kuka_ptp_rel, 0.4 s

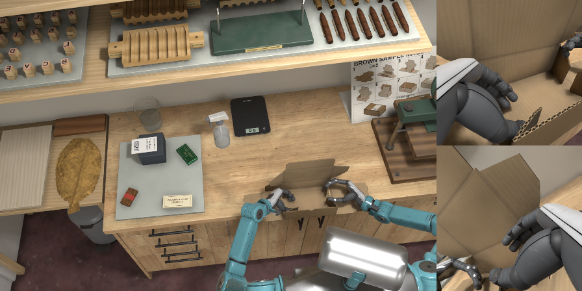R joints 57 48 -96 89 60 33 83, 491 -93 80, 3 100 -9, 99 -2 12, 38, tips 15 20 124, 21 73 125, 4 74 126. L joints 21 21 -23 100 55 -58 26, 478 61 34, -14 -69 -71, -98 21 0, 31, tips 15 -23 124, 21 -70 126, 5 -70 126. Torso joints 379. Base. Camera -240 290 1676, 54 2 -84, -8 -99 -8

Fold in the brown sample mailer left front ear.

R: PTP_REL {A1 -0.08, A2 -0.02, A3 0.09, A4 0.10, A5 0.10, A6 -0.10, A7 -0.20}
R: GRIP(38.1)
L: PTP_REL {A1 -0.57, A2 3.61, A3 2.93, A4 -0.87, A5 5.86, A6 -0.07, A7 -3.35}
L: GRIP(30.7)
L: SET_thumb({thumb_x 0.1, thumb_y -1.8, thumb_z -0.3})
